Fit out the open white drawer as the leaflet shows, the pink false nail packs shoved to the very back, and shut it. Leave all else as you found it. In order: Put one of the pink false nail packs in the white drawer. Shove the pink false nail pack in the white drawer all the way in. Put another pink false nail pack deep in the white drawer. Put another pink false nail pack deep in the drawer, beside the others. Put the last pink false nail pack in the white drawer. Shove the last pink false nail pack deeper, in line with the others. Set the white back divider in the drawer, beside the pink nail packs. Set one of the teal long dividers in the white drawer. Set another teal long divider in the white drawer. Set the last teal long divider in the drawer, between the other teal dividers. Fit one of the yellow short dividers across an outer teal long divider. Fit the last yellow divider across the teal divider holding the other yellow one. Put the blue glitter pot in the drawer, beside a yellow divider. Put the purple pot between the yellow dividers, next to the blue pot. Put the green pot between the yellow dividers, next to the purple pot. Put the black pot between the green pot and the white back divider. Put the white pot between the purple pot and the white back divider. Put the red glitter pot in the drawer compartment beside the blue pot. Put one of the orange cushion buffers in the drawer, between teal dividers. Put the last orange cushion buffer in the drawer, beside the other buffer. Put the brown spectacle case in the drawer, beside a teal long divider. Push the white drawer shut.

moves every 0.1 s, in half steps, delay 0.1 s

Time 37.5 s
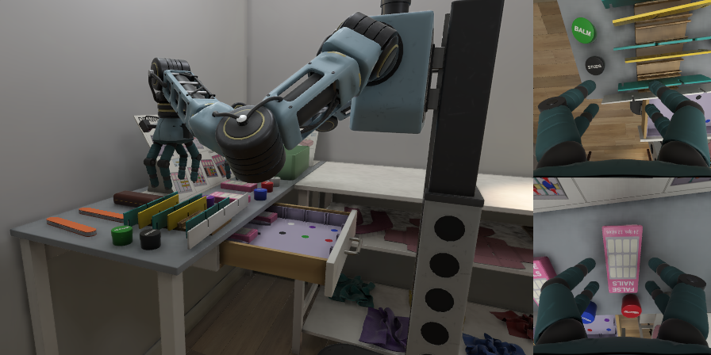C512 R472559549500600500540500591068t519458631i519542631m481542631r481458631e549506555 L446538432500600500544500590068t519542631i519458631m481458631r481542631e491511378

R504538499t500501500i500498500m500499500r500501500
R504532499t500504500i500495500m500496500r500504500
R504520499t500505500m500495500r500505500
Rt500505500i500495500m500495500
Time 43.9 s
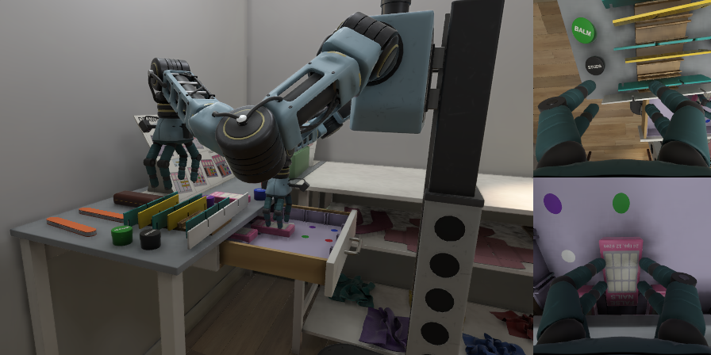C512 R507581490499600500463500407040t519473631i519529632m481529631r481472631e550511552 L446538432500600500544500590068t519542631i519458631m481458631r481542631e491511378

R571500475t500502499i500496499m500497499r500503499
R571500475t500506498i500491497m500492497r500509497
R565504476t500502499i500497499m500498499r500502499
R550514482t500506499i500493498m500493498r500507498
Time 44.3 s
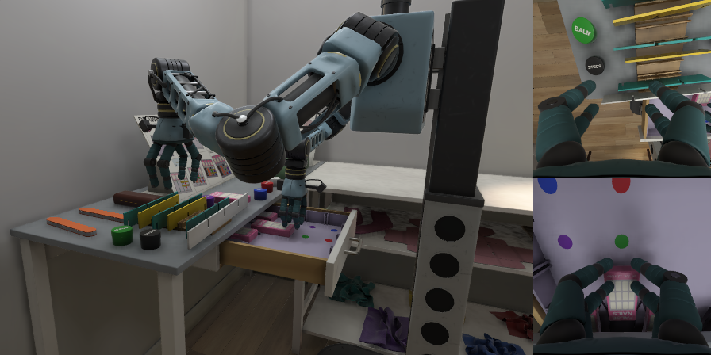C512 R518581486499600500463500407021t519481630i519518631m481519630r481481631e553513553 L446538432500600500544500590068t519542631i519458631m481458631r481542631e491511378

R529526489t500506499i500491498m500491498r500509498
R506532499t500507498i500489496m500489497r500511496
R485530506t500498501i500502501m500503501r500498501
R460518516t500496502i500506503m500505503r500495503
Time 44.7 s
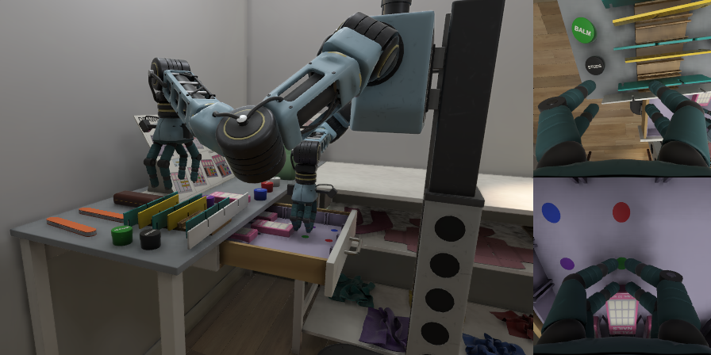C512 R524584483499600500463500407004t519489629i519509628m481510628r481490628e555515552 L446538432500600500544500590068t519542631i519458631m481458631r481542631e491511378

R441508524
R428500530500500500500
R424498532
R428498530
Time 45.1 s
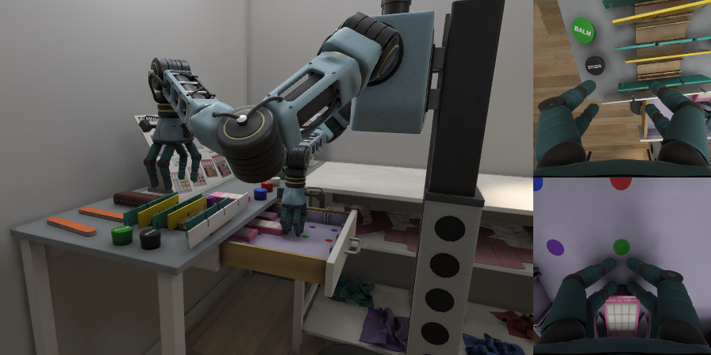C512 R516587486500600500463500407013t519485631i519514631m481515631r481486631e553515551 L446538432500600500544500590068t519542631i519458631m481458631r481542631e491511378

R437498526
R452498520
R466498516
hold
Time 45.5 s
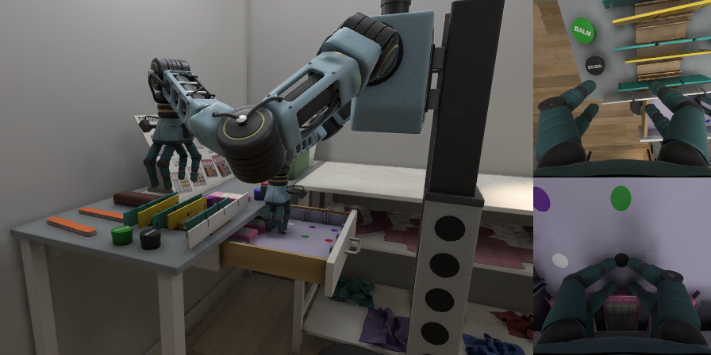C512 R504587491500600500463500407013t519485631i519515631m481516631r481485631e550513550 L446538432500600500544500590068t519542631i519458631m481458631r481542631e491511378

hold
R500500502
hold
hold
R512488496e497492505 L506500513500514500500e494490499
